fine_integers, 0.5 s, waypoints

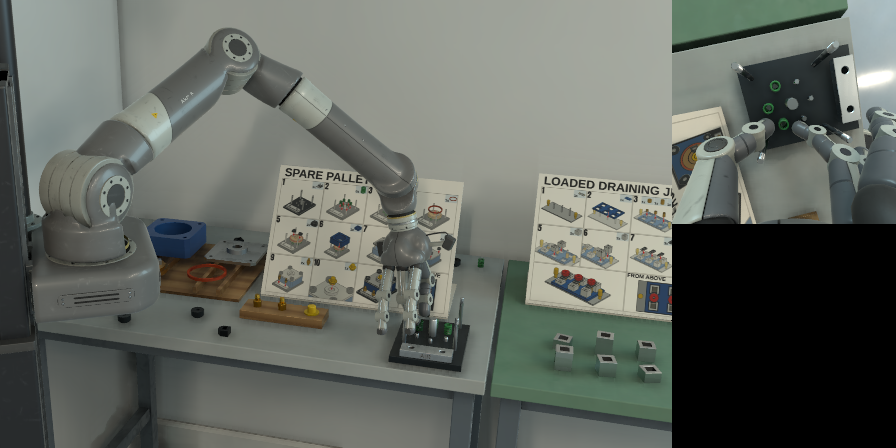R 695 55 808, 16 -22 -96, -73 -68 4, 23, tips 0 -25 176, 30 111 167, 0 21 179, -30 111 167. Base. Camera 10 -1425 1575, 30 89 -34, 95 -31 3
69499,5500,80796,27356,-11779,3504,2322,0,-2510,17629,3034,11078,16706,0,2142,17873,-3034,11112,16676,0,0,0

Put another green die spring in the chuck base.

69523,5424,99243,27341,-11784,3501,2162,0,-2415,17629,3034,12469,15672,0,2142,17773,-3034,12373,15713,0,0,0
